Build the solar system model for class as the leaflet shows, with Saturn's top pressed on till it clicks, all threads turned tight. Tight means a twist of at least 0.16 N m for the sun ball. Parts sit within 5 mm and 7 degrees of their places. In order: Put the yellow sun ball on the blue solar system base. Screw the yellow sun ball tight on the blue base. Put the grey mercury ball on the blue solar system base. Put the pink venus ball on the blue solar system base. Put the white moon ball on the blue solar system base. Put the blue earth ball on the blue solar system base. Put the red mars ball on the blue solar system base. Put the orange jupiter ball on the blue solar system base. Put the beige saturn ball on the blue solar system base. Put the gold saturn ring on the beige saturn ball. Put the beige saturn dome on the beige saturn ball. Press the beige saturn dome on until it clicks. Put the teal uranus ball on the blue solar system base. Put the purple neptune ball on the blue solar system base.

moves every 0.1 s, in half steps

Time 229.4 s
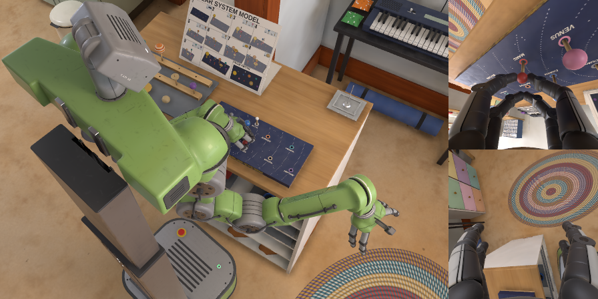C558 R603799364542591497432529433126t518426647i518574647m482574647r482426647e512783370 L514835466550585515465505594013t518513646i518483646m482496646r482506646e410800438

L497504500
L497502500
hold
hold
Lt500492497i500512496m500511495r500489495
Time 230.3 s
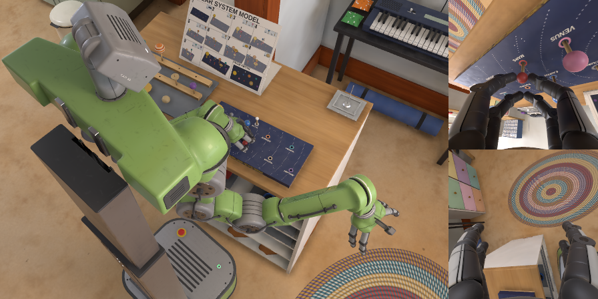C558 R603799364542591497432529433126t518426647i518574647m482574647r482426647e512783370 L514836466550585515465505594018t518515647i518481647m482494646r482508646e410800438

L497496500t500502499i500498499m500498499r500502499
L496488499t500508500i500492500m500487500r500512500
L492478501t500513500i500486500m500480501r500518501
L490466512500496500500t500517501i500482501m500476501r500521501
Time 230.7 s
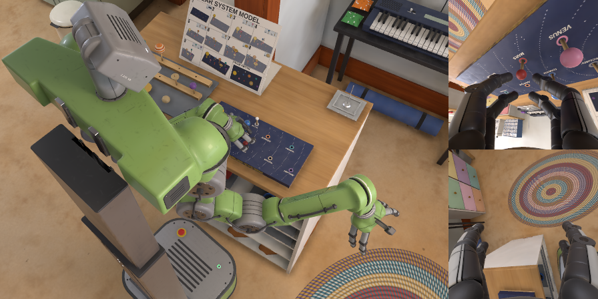C558 R603799364542591497432529433126t518426647i518574647m482574647r482426647e512783370 L513833466550585515465505594037t518525646i518472646m482480647r482521646e410800438

L490458528500492500500t500515500i500484500m500480500r500519500
L492458556502486501500t500509500i500491500m500487500r500512500
L488460582502480501500i500497500
L481464594500476500500i500502500
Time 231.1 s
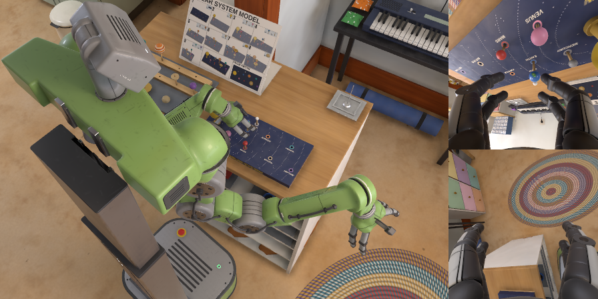C558 R603799364542591497432529433126t518426647i518574647m482574647r482426647e512783370 L512825480548585520455504589060t518537647i518461647m482464647r482536647e414799439

L470466598502474501500i500503500
L461468596502474501500
L453470593502474501500
L445476590502474501500
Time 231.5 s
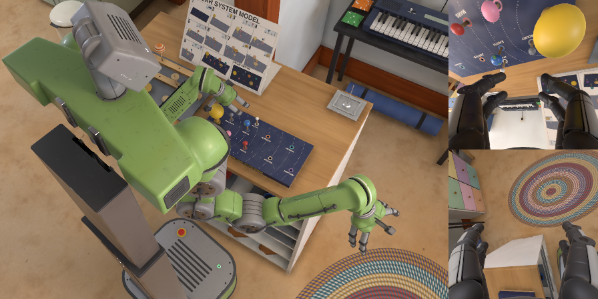C558 R603799364542591497432529433126t518426647i518574647m482574647r482426647e512783370 L503819500543585529439504579057t518537647i518463647m482464647r482536647e418798442

L439478587502474501500
L436480585502474501500
L435480584502474501500
L430484583503474503500
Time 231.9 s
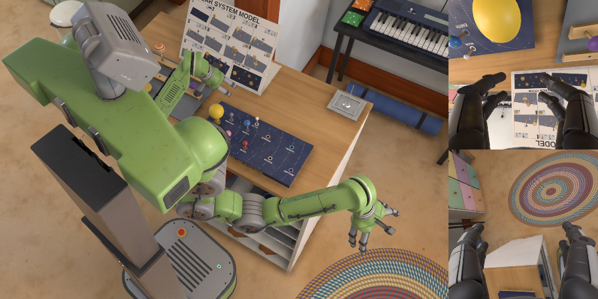C558 R603799364542591497432529433126t518426647i518574647m482574647r482426647e512783370 L490815518537586536426504567057t518537647i518463647m482464647r482536647e419797446

L426486579503474503500
L423488576500474503500
L422490573500476503500
L421492575502476501500
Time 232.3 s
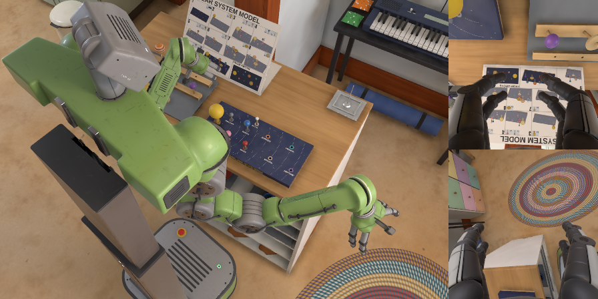C558 R603799364542591497432529433126t518426647i518574647m482574647r482426647e512783370 L474812534529586542415502553057t518537647i518463647m482464647r482536647e419796450

L420492574502476501500
L417494571500476503500
L418496569500476503500
L416500568502476501500
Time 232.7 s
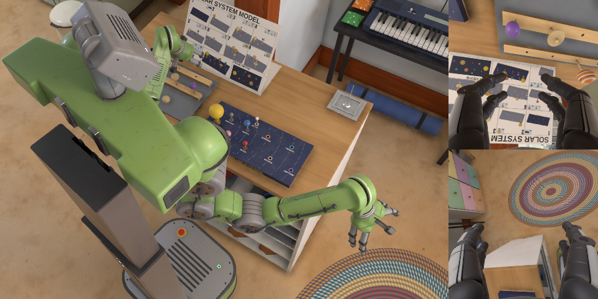C558 R603799364542591497432529433126t518426647i518574647m482574647r482426647e512783370 L457812549521586546408502538057t518537647i518463647m482464647r482536647e418795456

L415500567502476501500
L413502566500476503500
L413504566500478503500
L415508564502480501500
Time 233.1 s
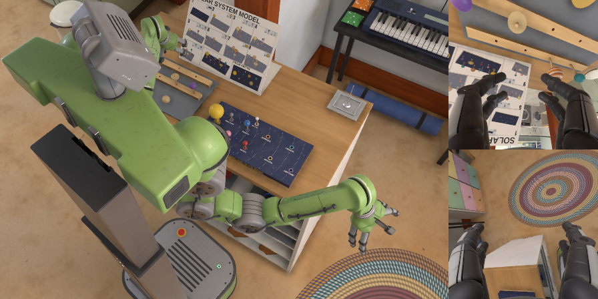C558 R603799364542591497432529433126t518426647i518574647m482574647r482426647e512783370 L439813563512586549403501523057t518537647i518463647m482464647r482536647e416793464

L416512562502480501500
L421518559502480501500
L434524554502484501500
L456530539502490501500
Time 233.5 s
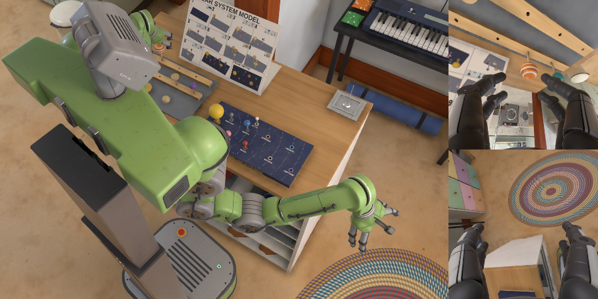C558 R603799364542591497432529433126t518426647i518574647m482574647r482426647e512783370 L424817575506586550401501511057t518537647i518463647m482464647r482536647e413791471

L481530526
L494522513502498501500
hold
hold
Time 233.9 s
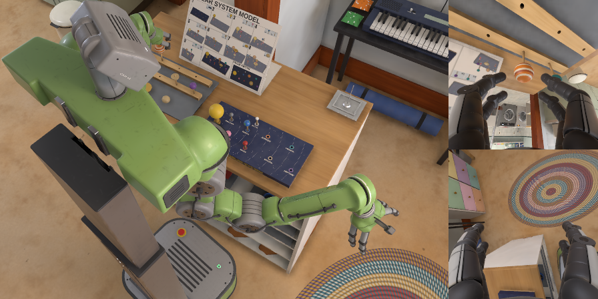C558 R603799365542591497432529433126t518426647i518574647m482574647r482426647e512783370 L423821578505586550400500510057t518537647i518463647m482464647r482536647e413791473

L500498497
L498500499
hold
hold
hold
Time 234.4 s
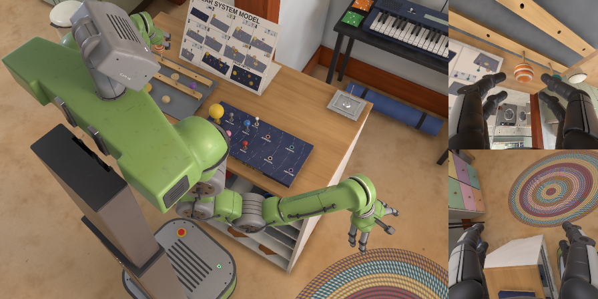C558 R603799364542591497432529433126t518426647i518574647m482574647r482426647e512783370 L423821578505586551400500510057t518537647i518463647m482464647r482536647e413791473

hold
hold
L500498497
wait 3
L501516511t500499500i500501500
L501530524
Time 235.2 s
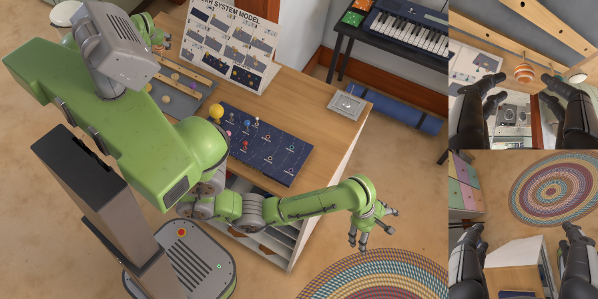C558 R603799364542591497432529433126t518426647i518574647m482574647r482426647e512783370 L423823579505586550400500510057t518536647i518463647m482464647r482536647e413791474

L501532527
L500526521
L500518513
L499508507
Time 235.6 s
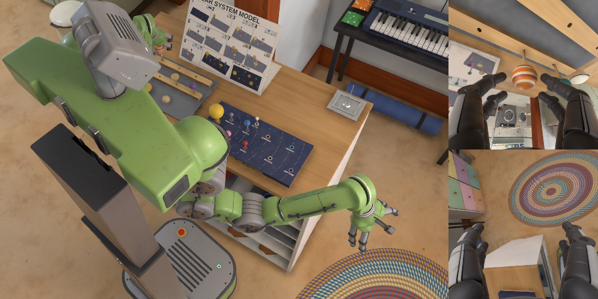C558 R603799365542591497432529433126t518426647i518574647m482574647r482426647e512783370 L423828584505586550400500510056t518536647i518464647m482464647r482536647e413790477

hold
L498500499
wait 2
Lt500497500i500503500m500503500r500497500
Lt500495500i500505500m500505500r500495500
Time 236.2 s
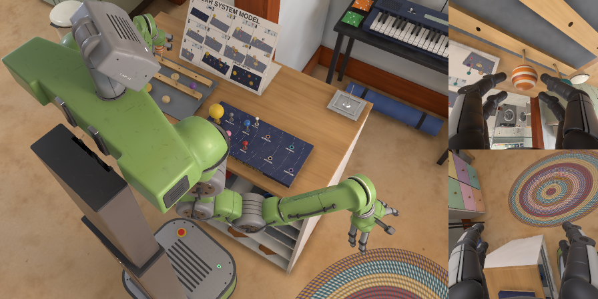C558 R603799364542591497432529433126t518426647i518574647m482574647r482426647e512783370 L423829584505586551400500510055t518535647i518464647m482464647r482536647e413790477

Lt500495500i500505500m500505500
Lt500495500i500505500m500505500r500495500
Lt500495500i500505500m500505500r500495500
Lt500495500i500505500m500505500r500495500
